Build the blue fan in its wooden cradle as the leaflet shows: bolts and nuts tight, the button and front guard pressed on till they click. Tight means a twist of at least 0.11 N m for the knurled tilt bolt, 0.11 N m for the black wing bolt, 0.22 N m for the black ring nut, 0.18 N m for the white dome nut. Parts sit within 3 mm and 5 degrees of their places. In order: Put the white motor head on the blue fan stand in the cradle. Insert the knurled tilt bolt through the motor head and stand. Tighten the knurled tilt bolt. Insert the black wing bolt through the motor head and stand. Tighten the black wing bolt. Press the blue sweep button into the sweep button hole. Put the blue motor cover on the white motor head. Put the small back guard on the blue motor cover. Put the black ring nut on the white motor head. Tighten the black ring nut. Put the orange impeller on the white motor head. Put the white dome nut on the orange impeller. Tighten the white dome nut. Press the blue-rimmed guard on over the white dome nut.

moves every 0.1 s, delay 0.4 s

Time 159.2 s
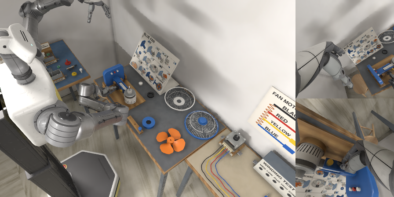C551 R445768498583504555481595523000t517541634i519557636m507548567r489547560e465723408 L429658538500600500418500443104t509510633i525388635m507387635r489387631e332651537

Rt500501500i501500500
Rt500499500i501500500
Ri501501500
Rt500499500
Rt500499500i501502500
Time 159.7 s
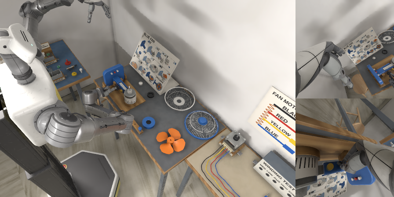C551 R445768498581500559463578550000t517540634i518558636m507548567r489547560e471727399 L430658538500600500418500443104t509510633i525388635m507387635r489387631e332651537

Rt499495499i499507499m500499502r500499502
Rt498491500i498512499m500499506r500498505
Rt498489500i497515499m500499509r500497507
Ri498510500m500499508r500498507
Ri499504500m499500505r500499505
